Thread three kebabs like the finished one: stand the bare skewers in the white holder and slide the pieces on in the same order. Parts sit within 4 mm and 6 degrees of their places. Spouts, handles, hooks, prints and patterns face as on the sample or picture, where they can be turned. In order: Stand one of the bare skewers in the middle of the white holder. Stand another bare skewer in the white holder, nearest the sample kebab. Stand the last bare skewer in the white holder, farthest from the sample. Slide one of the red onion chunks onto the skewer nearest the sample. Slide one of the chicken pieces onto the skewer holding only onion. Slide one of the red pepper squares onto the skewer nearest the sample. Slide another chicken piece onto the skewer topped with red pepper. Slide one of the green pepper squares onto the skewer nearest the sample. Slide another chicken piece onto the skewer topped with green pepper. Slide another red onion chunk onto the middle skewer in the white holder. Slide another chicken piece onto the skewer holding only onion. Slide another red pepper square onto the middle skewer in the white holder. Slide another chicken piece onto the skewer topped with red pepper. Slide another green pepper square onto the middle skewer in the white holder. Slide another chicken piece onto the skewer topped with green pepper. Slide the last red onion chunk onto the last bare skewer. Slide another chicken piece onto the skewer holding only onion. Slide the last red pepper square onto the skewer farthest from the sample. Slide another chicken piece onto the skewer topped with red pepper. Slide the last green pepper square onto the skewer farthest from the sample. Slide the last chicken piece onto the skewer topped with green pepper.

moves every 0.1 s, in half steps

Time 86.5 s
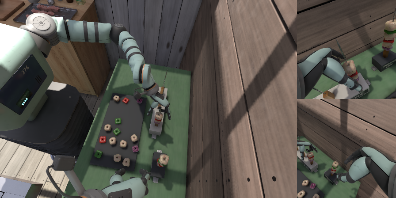C560 R494594255500591542600500501019t513517604i513562605m505536562e408577203 L518647314492589455402500518058t513508604i513411604m506464562e468613406

Lt500502499
hold
L498494504t500494501i500503501
L493476516504500500500t500490499i500508501
L486458527511500498500t500487494i500511497
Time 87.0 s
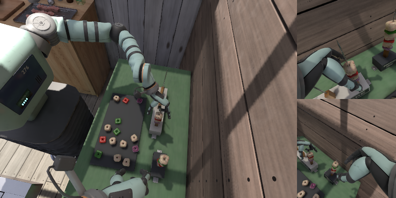C560 R495595254499591542600500501019t513517604i513562605m505536562e408577203 L518645315492590457402500518053t513505604i513415605m506464562e468611407

L462452534511502498500t500486487i500512491
L436456536508504498500t500490488i500511487
L415474530504504500500t499495493i500510490
L405494517499504503500t499498500i500501501
L405516494497506502500t500499499i500499498
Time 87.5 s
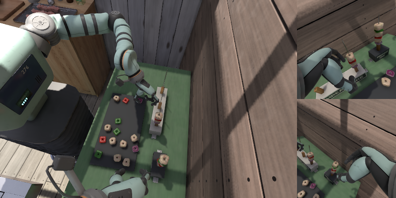C560 R494594255500591542600500501019t513517604i513562605m505536562e408577203 L501637322492592462402500521029t513490592i513432594m506464562e465605417

L410532475497506502500t500501500i500499499
L420542457499506503500t500495499i500506497m500500499
L430550446499506503500t500490499i501510498m500500497
L434552444497506502500t500498499i500502499m500500501
L434552444496506500500
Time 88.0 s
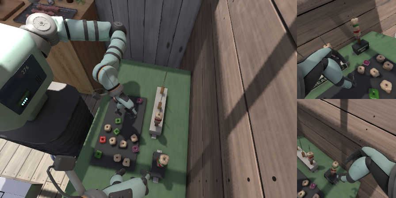C560 R495595254499591542600500501019t513517604i513562605m505536562e408577203 L480650310489591460403500526020t513484591i514438591m506464561e466615409

L434550444496506500500
L434552444497506502500
L436552445498506501500i500499500
L436552445498504501500e488548437
L436550445496504500500
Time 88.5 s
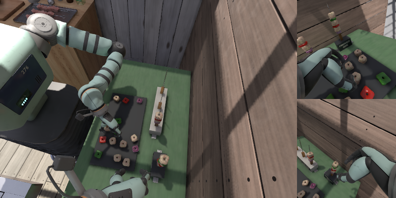C560 R494595254499591542600500501019t513517604i513562605m505536562e408577203 L463665294486590459405500531026t513487591i513434591m506464563e465630392

L438548448496504500500
L449538458498504501500
L462526472498504501500
L480512486
hold
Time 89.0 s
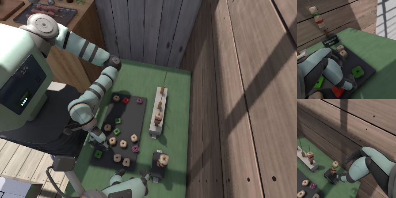C560 R494595254499591542600500501019t513517604i513562605m505536562e408577203 L451674284484589457406500534026t513487591i513434591m506464563e460640381

L499498503
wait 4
L499496503
hold
hold
L494510490
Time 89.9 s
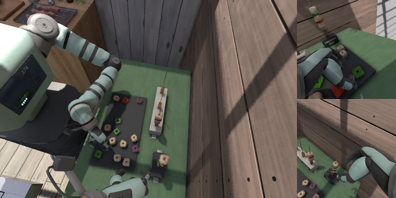C560 R494595254499591542600500501019t513517604i513562605m505536562e408577203 L451674283484589457406500534026t513487591i513434591m506464563e460640381

L490524476e492510475
L489530474500498500500e491512473
L491532482t500497500i500503500e489512481
L494530490t501495500i501505500
L495524496
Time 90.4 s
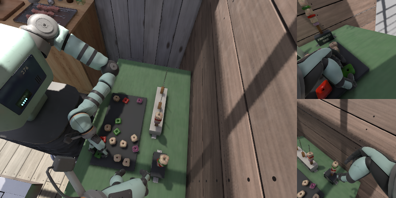C560 R494595254500591542600500501019t513517604i513562605m505536562e408577203 L449683278485589457406500533021t513484591i514437591m506464563e457643376

L497516499i501505500
Li500505500
Lt500499500i500505500
Lt500501500i500501500
Lt500499499i501502499m500500499
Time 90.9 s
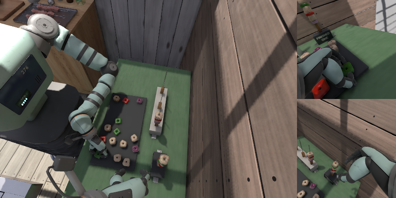C560 R494595254499591542600500501019t513517604i513562605m505536562e408577203 L449685277485589457406500533018t514483591i514442592m506464563e456644376

Lt500495498i501505498m500500497
Lt500492498i501507497
Lm500500497
Lt501491498i501509497m500500497
hold
